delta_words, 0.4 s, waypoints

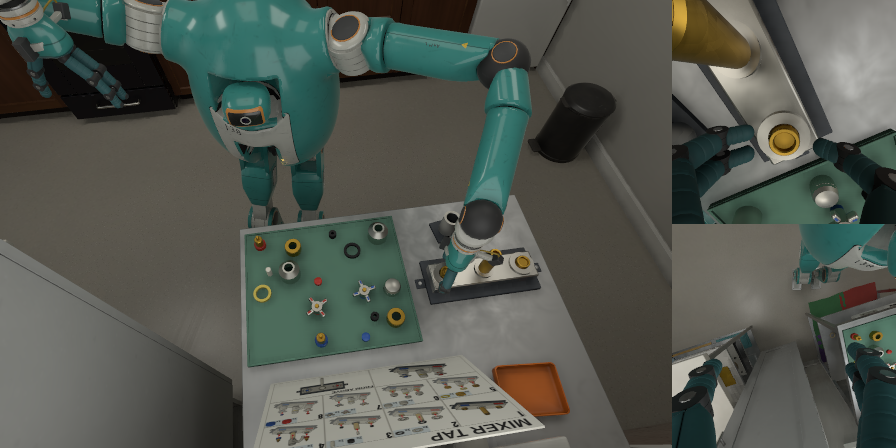R -484 489 572, 0 100 0, 99 0 -13, 126, tips 0 -75 146, 12 74 147, -12 74 147. L 246 822 349, -3 100 0, -38 -1 -93, 56, tips 0 37 135, 12 -36 135, -12 -36 135. Base. Camera 877, -1 86 50, 100 1 0

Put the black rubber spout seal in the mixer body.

R right 0 L left 141 up 18 away 49 tipaway 1 ccw 9 tipright 1t500500500i500500500m500500500 B500500500
